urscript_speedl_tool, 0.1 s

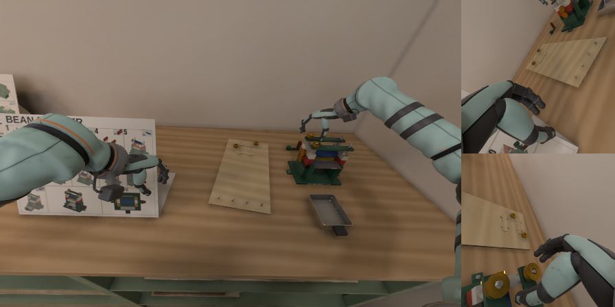R 312 296 493, -3 100 0, -58 -2 81, 58, tips 12 3 104, 20 74 105, 5 74 105. L -175 313 250, 0 100 0, -44 0 -90, 30, tips 12 -18 105, 20 -61 105, 5 -61 105. Base. Camera 475, 3 63 78, 100 -4 0

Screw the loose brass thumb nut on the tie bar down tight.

speedl(in_tool([0.005, 0.024, -0.003, -0.29, -0.04, -0.08]), a=5) # right
rq_move(72) # right
set_thumb([0.011, 0.010, 0.001]) # right
set_index([0.000, 0.000, 0.000]) # right
set_middle([0.000, 0.000, 0.000]) # right
speedl(in_tool([0.000, 0.000, 0.000, 0.00, 0.00, 0.00]), a=5) # left
rq_move(161) # left
set_thumb([0.000, 0.000, 0.000]) # left
set_index([0.000, 0.000, 0.000]) # left
set_middle([0.000, 0.000, 0.000]) # left
set_base([0.000, 0.000, 0.00])
